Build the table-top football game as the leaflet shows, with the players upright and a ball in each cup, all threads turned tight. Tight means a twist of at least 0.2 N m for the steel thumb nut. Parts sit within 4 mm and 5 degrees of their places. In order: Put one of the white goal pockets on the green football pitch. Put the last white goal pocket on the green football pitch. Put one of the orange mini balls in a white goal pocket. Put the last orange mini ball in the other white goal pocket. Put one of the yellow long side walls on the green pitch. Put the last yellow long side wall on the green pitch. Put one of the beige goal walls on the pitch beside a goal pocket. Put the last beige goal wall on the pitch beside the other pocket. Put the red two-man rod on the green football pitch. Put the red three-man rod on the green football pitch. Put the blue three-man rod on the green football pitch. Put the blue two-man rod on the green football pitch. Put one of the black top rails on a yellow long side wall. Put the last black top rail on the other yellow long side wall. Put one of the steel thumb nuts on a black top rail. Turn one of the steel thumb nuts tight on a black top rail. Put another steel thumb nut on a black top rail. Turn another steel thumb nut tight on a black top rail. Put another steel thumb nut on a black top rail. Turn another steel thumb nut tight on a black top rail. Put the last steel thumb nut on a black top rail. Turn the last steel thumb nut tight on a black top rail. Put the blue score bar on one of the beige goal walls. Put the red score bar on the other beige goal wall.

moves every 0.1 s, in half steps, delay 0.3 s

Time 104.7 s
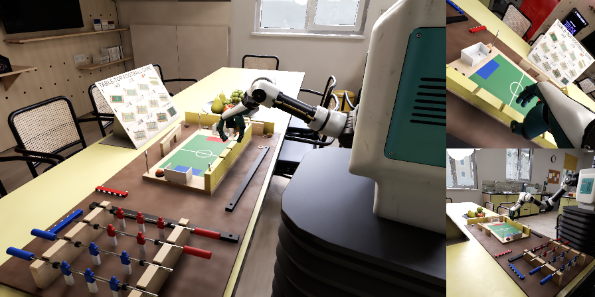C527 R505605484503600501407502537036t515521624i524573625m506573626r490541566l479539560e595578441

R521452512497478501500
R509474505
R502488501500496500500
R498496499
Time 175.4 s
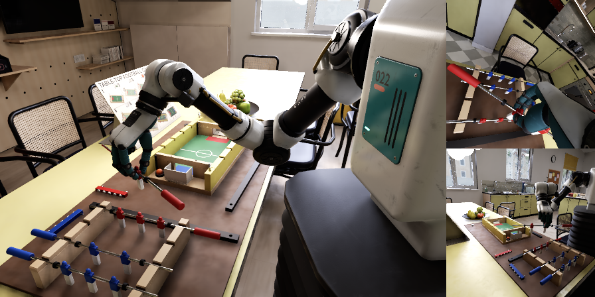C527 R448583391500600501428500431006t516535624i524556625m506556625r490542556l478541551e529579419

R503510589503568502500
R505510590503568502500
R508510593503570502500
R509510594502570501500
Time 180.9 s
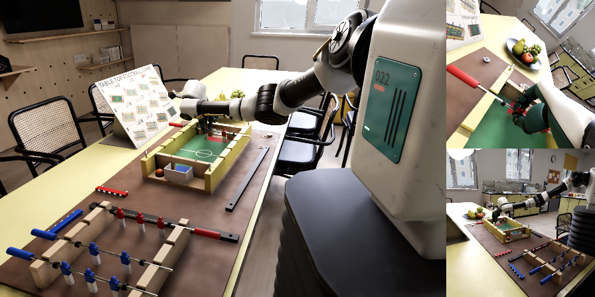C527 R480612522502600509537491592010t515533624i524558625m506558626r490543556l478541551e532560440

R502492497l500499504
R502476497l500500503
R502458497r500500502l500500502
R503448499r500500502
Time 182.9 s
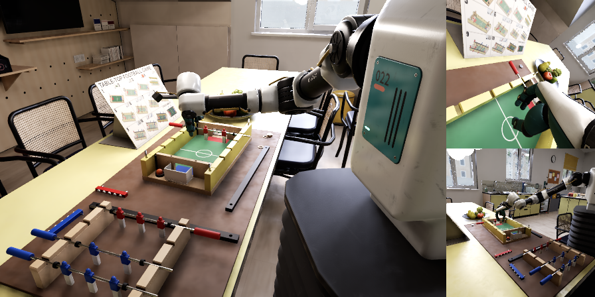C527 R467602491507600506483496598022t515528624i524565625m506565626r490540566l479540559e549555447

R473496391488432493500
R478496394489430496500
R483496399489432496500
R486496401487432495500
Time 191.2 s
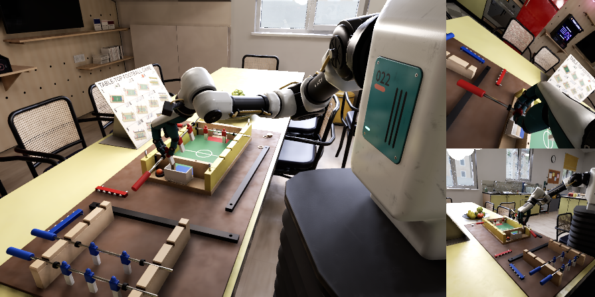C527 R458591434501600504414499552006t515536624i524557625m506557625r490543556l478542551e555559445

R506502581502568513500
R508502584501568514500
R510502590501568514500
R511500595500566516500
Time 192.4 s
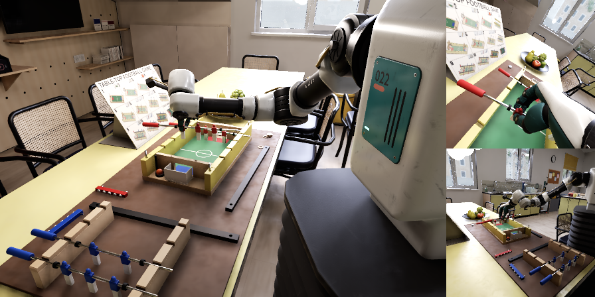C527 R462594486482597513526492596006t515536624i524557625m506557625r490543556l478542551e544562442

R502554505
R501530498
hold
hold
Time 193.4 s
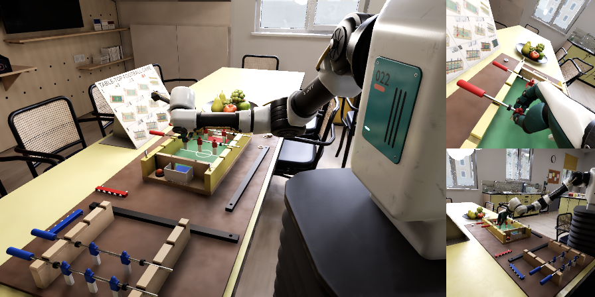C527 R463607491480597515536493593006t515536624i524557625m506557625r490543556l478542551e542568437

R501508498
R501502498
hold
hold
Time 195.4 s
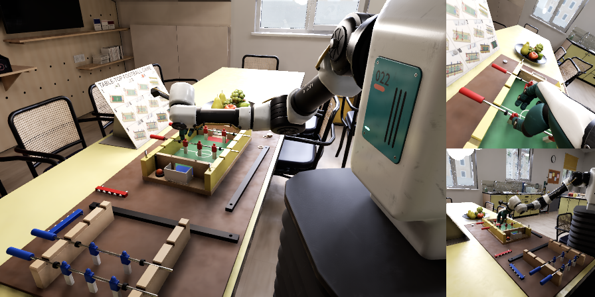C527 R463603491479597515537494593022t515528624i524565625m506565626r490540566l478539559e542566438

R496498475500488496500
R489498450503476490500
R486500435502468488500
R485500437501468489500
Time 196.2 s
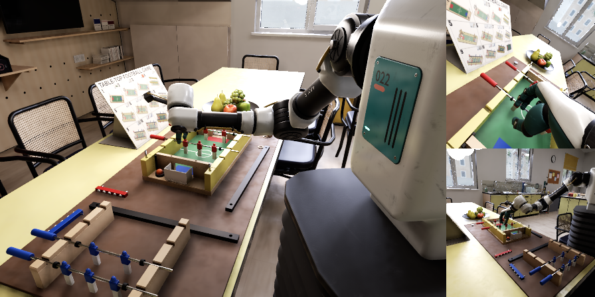C527 R461602480484598512518491598022t515528624i524565625m506565626r490540566l478539560e543569436

R470500401502444485500
R468500393500436484500
R464500396499434486500
R465500398499434486500
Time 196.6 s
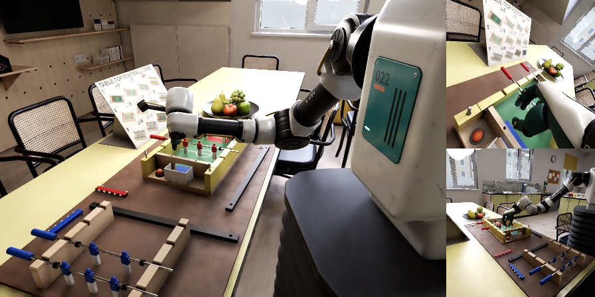C527 R456603466489599510489489599022t515528624i524565625m506565626r490540566l478539560e544574431

R466500401498434487500
R466500404498434487500
R465502405497432489500
R466500408496432491500
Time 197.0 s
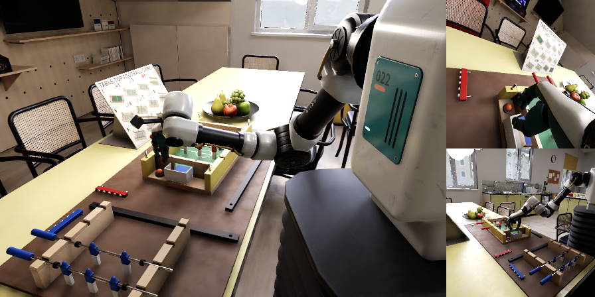C527 R450603448495600507451492587022t515528624i524565625m506565626r490540566l478539560e542582421

R468500409494432490500
R467498411494434490500
R465500410491434491500
R465500410491434491500
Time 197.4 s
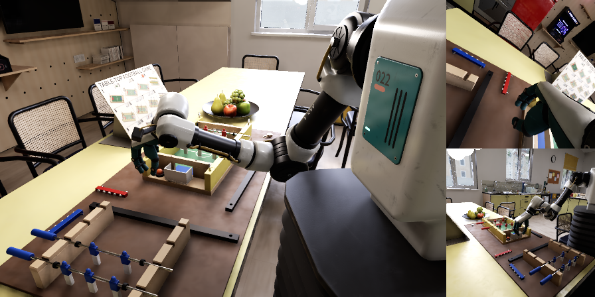C527 R443604426502600504413500550022t515528624i524565625m506565626r490540566l478539560e538586411

R467500411490434492500
R467500411490434492500
R468500409490434494500
R467498406488432493500
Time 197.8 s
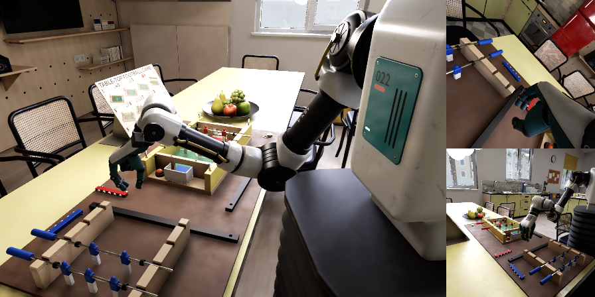C527 R436605408508600501400508505022t515528624i524565625m506565626r490540566l478539560e530587403

R465500405487432495500
R465498403485434494500
R467500402484436496500
R467498399484434496500
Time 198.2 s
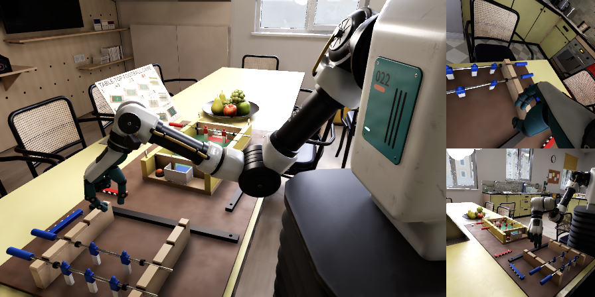C527 R430606392513599498407511464022t515528624i524565625m506565626r490540566l478539560e518585394

R468500400483434497500
R469498403483438497500
R477498418486450497500
R484498438489464499500
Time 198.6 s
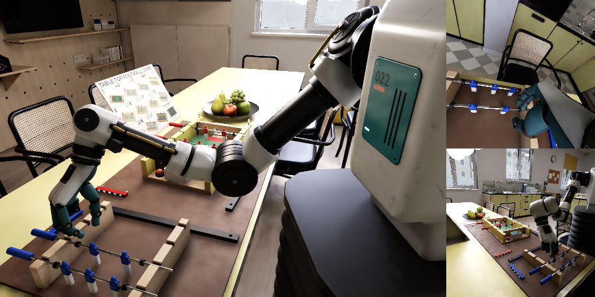C527 R422606369519598495439508421022t515528624i524565625m506565626r490540566l478539560e503577383

R495498468496480500500
hold
R503496499
hold
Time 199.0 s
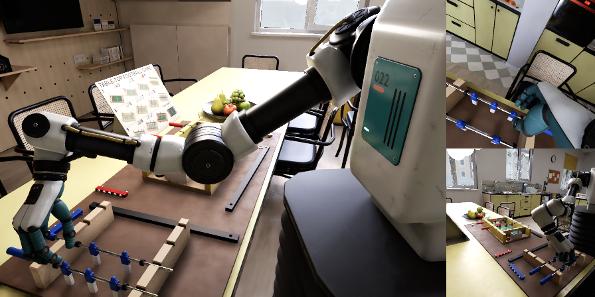C527 R417607354523597492468500405022t515528624i524565625m506565626r490540566l478539560e490563374

hold
R503518499
R503538499499500502500
R503550499
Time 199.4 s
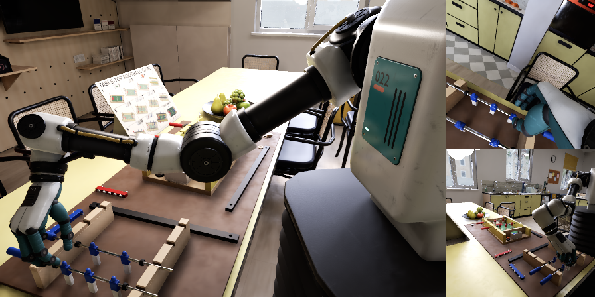C527 R417606353523597493469501405022t515528624i524565625m506565626r490540566l478539560e489561373

R503542499
R503524499
R504508497500500500500
hold
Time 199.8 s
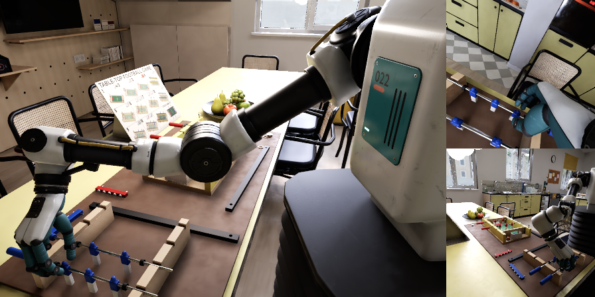C527 R417614353523597492469500405022t515528624i524565625m506565626r490540566l478539560e489561374

Rt500505500i500495500m500495500
R501494498
Ri500494500m500494500
Rt500504500i500494500m500494500
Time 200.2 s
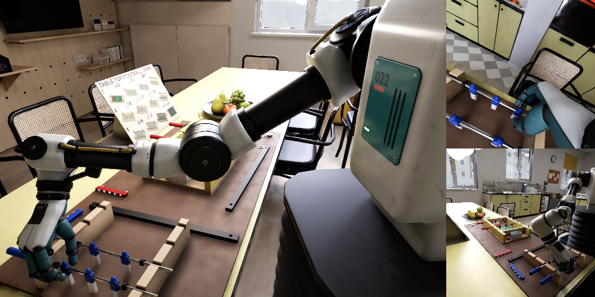C527 R417617353523597492469500405022t515528624i524565625m506565626r490540566l478539560e489561374

Rt500504500i500494500m500494500
Rt500504500i500494499m500494499
Rt501503499i500498499m500498499
Rt501510497i499495498m500496497r500500498l501500498
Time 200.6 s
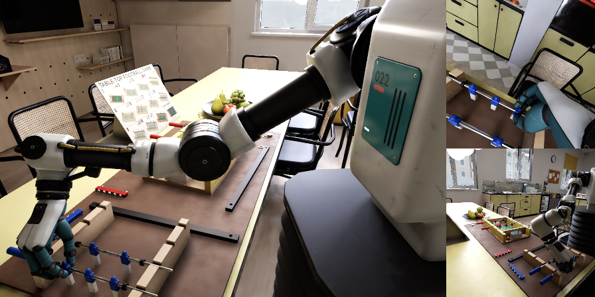C527 R417617353523597492469500405009t515534624i524558626m506558626r490540566l478539560e489561374

Rt502516494i498493497m500493496r500500497
Rt502517494i498492497m500492496r500500497l501500497
R503494499t502517494i498491497m499491496r500500497
R503482499r500500497l501500498
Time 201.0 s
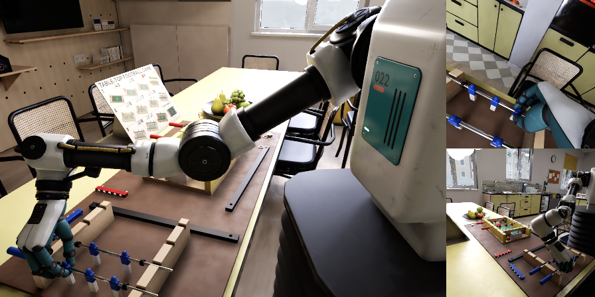C527 R417617353523597492469500405007t515534624i524556626m506556625r490540565l479539559e489561373

R503468499r500500497l500500498
R503460499r500500497l500500498
R504462497
R504474497m500492496r500501497l500501498
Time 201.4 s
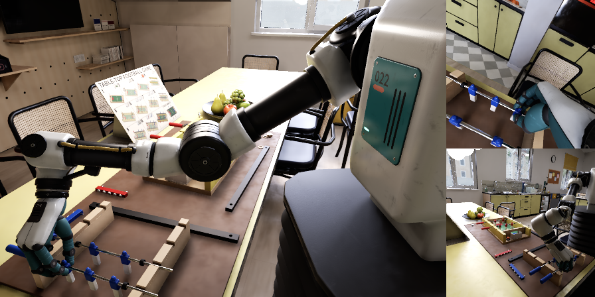C527 R417615353523597492469500405006t515535624i524556626m506556625r490540561l479539556e489561374

hold
hold
R501496498r500501498l500501498
hold
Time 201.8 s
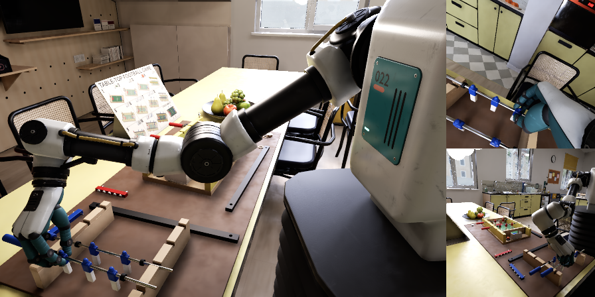C527 R417609354523597492469500405006t515535624i524556626m506556625r490541558l479540553e489562374

hold
R507484513502510501500r499502499
R510472531505522503500
R518456554508534502500
R522444567510542503500
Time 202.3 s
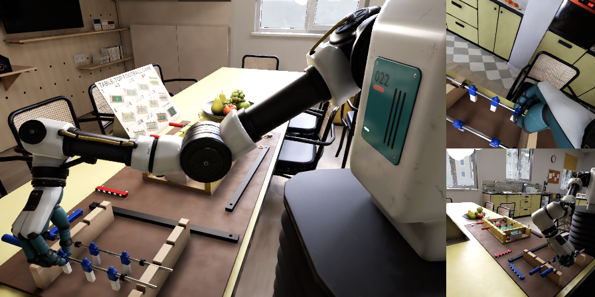C527 R417609353523597492469500405006t515535624i524556626m506556625r490542556l478541551e489561374

R525436578512548502500
R524436577512548502500
R523434579512550502500
R522436576511550504500
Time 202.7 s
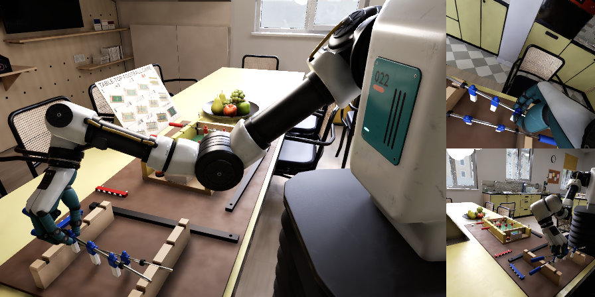C527 R420602363519598492449503414006t515535624i524556626m506556625r490543556l478541551e497571380

R522438576511550504500
R522440572512546502500
R518450558511536501500
R514464540506526501500
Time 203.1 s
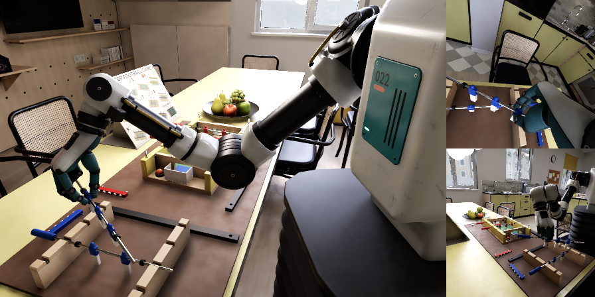C527 R424589380514599495422508438006t515535624i524556626m506556625r490543556l478541551e504576390

R507480520503514502500
hold
hold
hold
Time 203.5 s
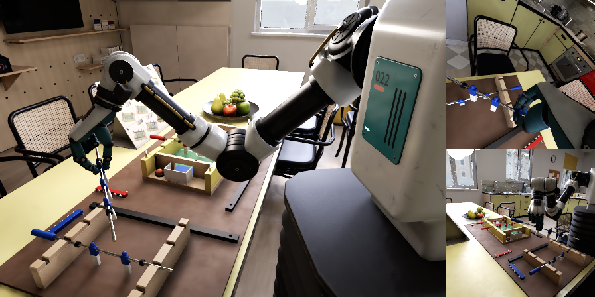C527 R427580392512599498409510459006t515535624i524556626m506556625r490543556l478541551e506576397

hold
B503503497
B511512487
B521522475
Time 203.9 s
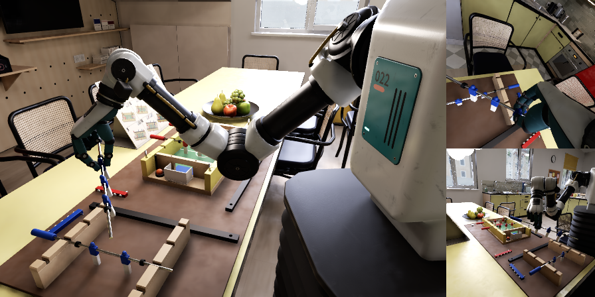C527 R427579393511599498408510463006t515535624i524556626m506556625r490543556l478541551e507576398

R496498491501500498500 B527528468
B526526472
B516516483
B501508490
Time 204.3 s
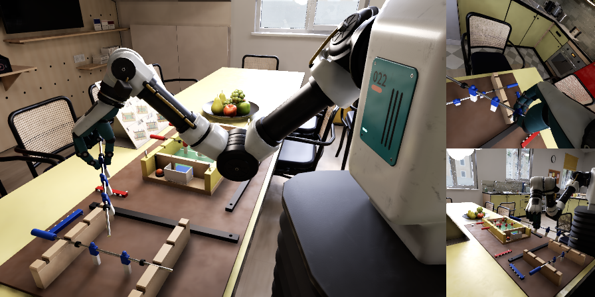C527 R427579395511599497406509466006t515535624i524556626m506556625r490543556l478541551e505576395

Rt501517494i498491496m500493497 B485509486
B473517476
B467524469
B468525469
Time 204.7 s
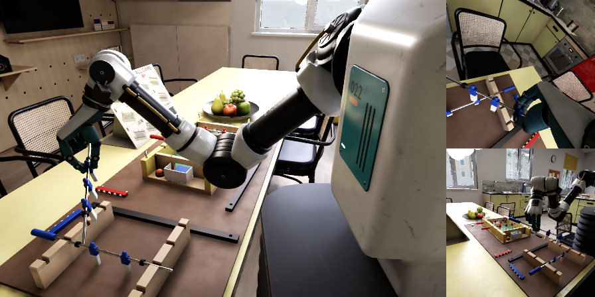C527 R421580393512599497405511472006t515535624i524556626m506556625r490543556l478541551e502576391

B475520476
B488510487
hold
hold
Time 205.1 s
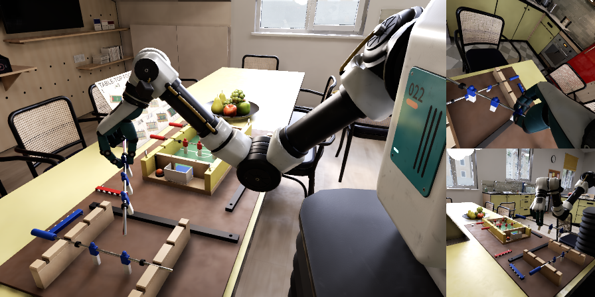C527 R442578394511599496403510480006t514535624i524556625m507556626r490543556l478541551e520576385

hold
hold
hold
hold
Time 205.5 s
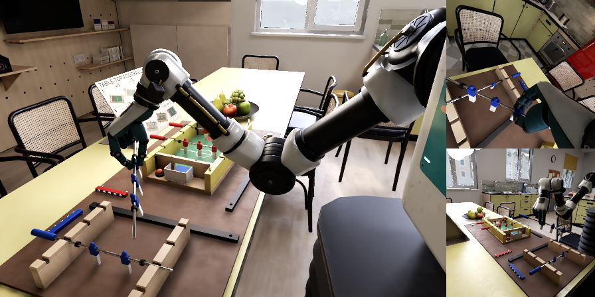C527 R445580395511599496402510482006t514535624i524556625m507556626r490543556l478541551e524575384

hold
hold
hold
hold
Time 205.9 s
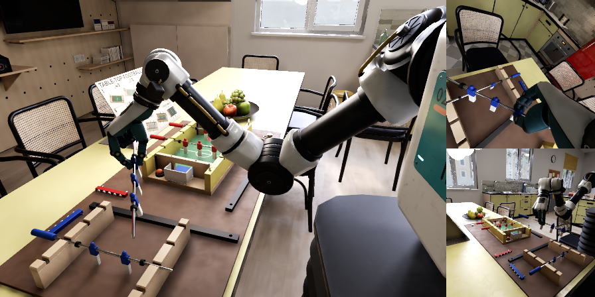C527 R446579394511599496402510482006t514535624i524556625m507556626r490543556l478541551e524576383

R515496518501512503500
R527498542500528504500
R542502573499544506500
R550504592500556509500
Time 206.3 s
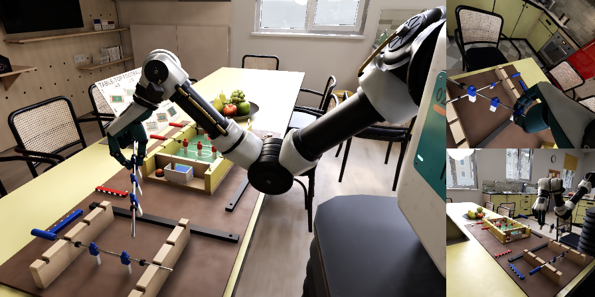C527 R445579395511599496402510482006t514535624i524556625m507556626r490543556l478541551e524576383

R556504602500562509500
R557504603500564509500
R557502603500564509500t503517494i499492497m499492496
R556502602501562510500
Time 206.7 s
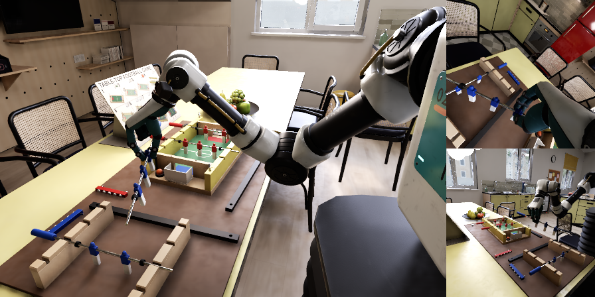C527 R452580408505600493401506509006t514535624i524556625m507556626r490543556l478541551e537576396

R554502601501562510500
R556504602500564512500
R555504599499564511500
R555504599500562509500
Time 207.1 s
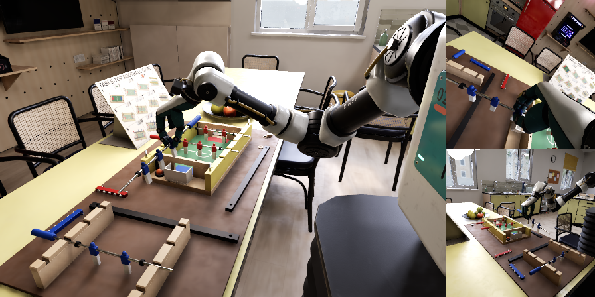C527 R463582430496600493414500551006t515535624i524556625m506556625r490543556l478541551e559568414

R552502595500560509500
R548502591500558509500e526362544
R544502586500556509500e504388530
R547502592500560509500e498446512
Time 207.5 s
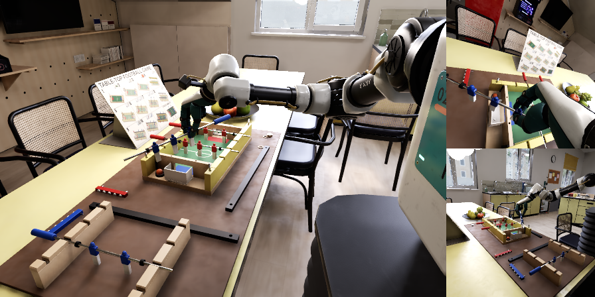C527 R474583451486599497445495583006t515535624i524556625m506556625r490543556l478541551e576549427

R553500598501562510500e500536491
R557500603501562510500
R556512597500562509500
R553528591501558507500
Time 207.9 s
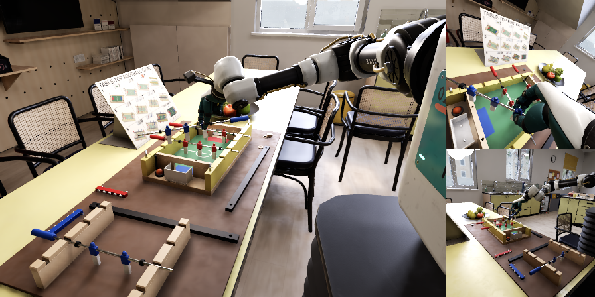C527 R482585468481598502477493597006t515535624i524556625m506556625r490543556l478541551e578527433

R538558564500544504500
R522586535501526503500
R507592508502512501500
R502576497
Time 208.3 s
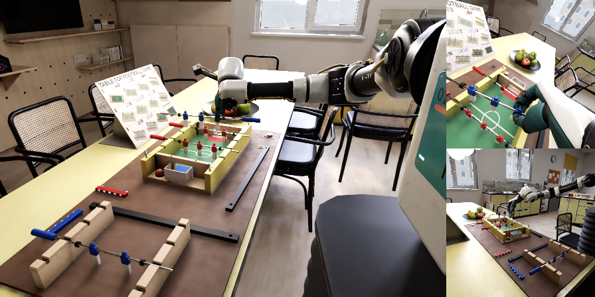C527 R493586489477597511521494598006t515535624i524556625m506556625r490543556l478541551e574547428

R500546496
R500516496
hold
hold
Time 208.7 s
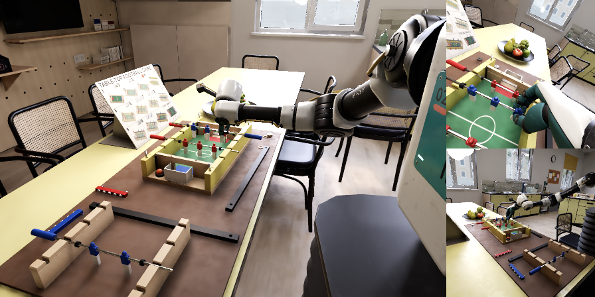C527 R497605497477596515537494593006t515535624i524556625m506556625r490543556l478541551e567562420

hold
hold
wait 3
R501498498496502500500
R501500498494504499500
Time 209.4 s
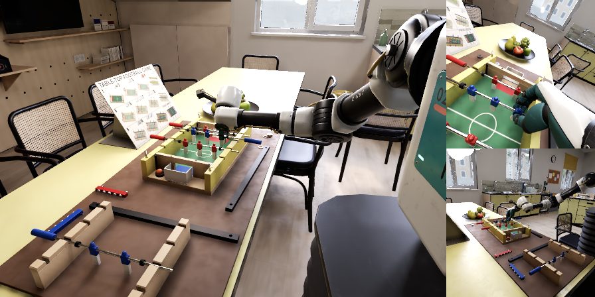C527 R497607496477596516537494593006t515535624i524556625m506556625r490543556l478541551e566563418

R501498498494504499500
hold
R501494498
hold
hold
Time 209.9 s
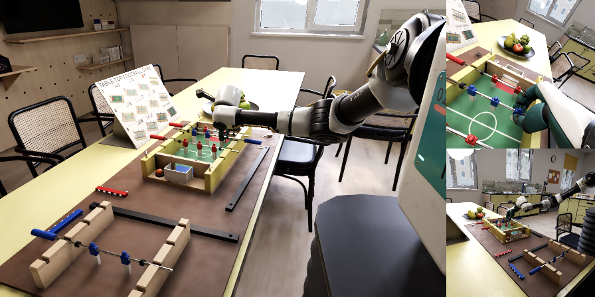C527 R497608496478597513539497592006t515535624i524556625m506556625r490543556l478541551e564564418

R501504498
R501510498
R501514498
R501510498
R501506498
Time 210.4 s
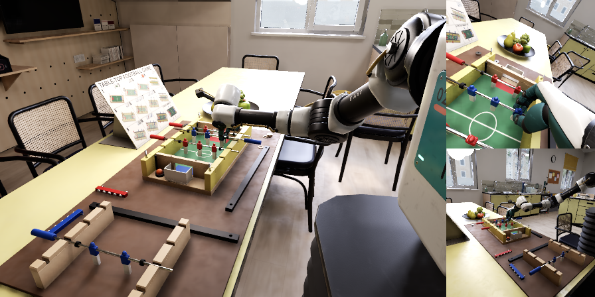C527 R497608497478597512539497592006t515535624i524556625m506556625r490543556l478541551e564564418

hold
hold
R502496497
hold
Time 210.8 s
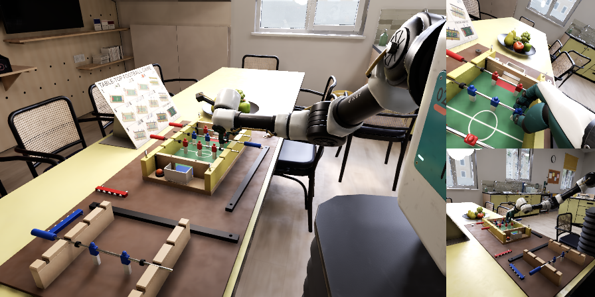C527 R497612497478597512539497592006t515535624i524556625m506556625r490543556l478541551e563565417

Rt501509497i499496499m500496498
Rt500501500i500499500m500499500
Rt500498500i500502500m500502500
Rt500496500i500504500m500504500
Rt500493499i500509499m500509499r500499502l500499501
Rt500494500r501496504l501497503
